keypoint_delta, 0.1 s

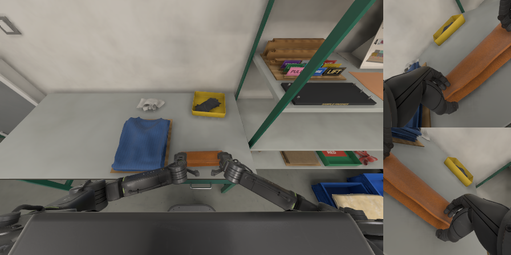R 156 685 252, 0 100 4, 0 -4 100, 37, tips 13 15 105, 18 64 105, 4 64 105, -11 64 102, -23 66 92. L -42 686 250, 0 100 3, 0 3 -100, 37, tips 13 -15 104, 17 -64 106, 3 -64 105, -11 -64 102, -23 -65 91. Base. Head 0 54. Camera 861, 0 81 58, 100 0 0

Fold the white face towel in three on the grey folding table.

R500496489501499496501503487t500500500m500500500r500499500 L500496489500499497500503488t500501500i500500500m500500500r500500500l500500500 B500500500
